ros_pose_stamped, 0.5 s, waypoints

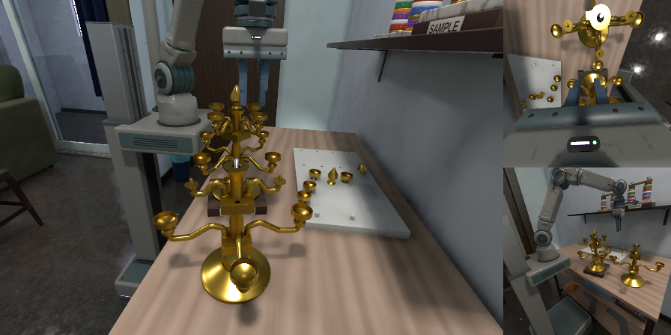R 387 -402 344, 1 -2 -100, -97 -23 0, 25. Base. Camera 439 -885 439, -9 89 -45, 99 12 3
pose: {position: {x: 0.3870, y: -0.4022, z: 0.3438}, orientation: {x: 0.784, y: -0.621, z: 0.011, w: 0.007}}
gripper: {position: 0.0250}
base: {forward: 0.0000, left: 0.0000, turn_left: 0.000}

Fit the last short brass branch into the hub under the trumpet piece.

pose: {position: {x: 0.4520, y: -0.2151, z: 0.3007}, orientation: {x: 0.760, y: -0.650, z: -0.004, w: -0.004}}
